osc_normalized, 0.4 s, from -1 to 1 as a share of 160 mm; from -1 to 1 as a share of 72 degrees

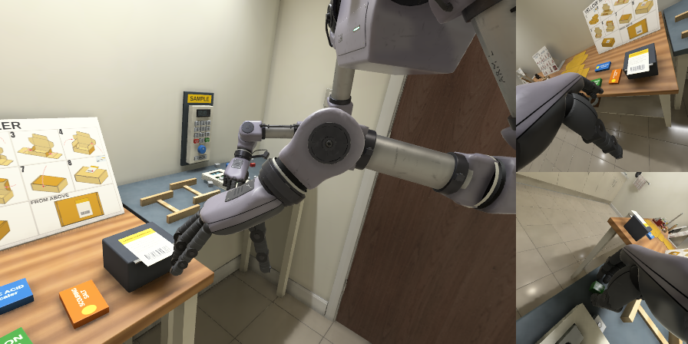R 286 -278 26, 0 0 -100, 20 98 0, 29, tips 15 25 124, 22 69 125, 5 69 125, -11 40 66, -27 37 59. L 260 300 188, 0 0 -100, -100 0 0, 96, tips 15 12 123, 26 -105 124, 5 -106 125, -16 -106 122, -40 -102 103. Base. Camera 233 633 443, -1 -95 -32, -99 -4 13

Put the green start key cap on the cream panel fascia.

[0.000, -0.003, -0.017, 0.000, 0.000, 0.000, 0.75, 0.000, 0.037, 0.001, -0.006, -0.040, 0.001, 0.000, -0.048, 0.001, 0.000, 0.000, 0.000, 0.000, 0.000, 0.000, 0.000, 0.000, 0.000, 0.000, 0.000, 0.000, -1.00, 0.000, 0.000, 0.000, 0.000, 0.000, 0.000, 0.000, 0.000, 0.000, 0.000, 0.000, 0.000, 0.000, 0.000, 0.000, 0.000, 0.000, 0.000]
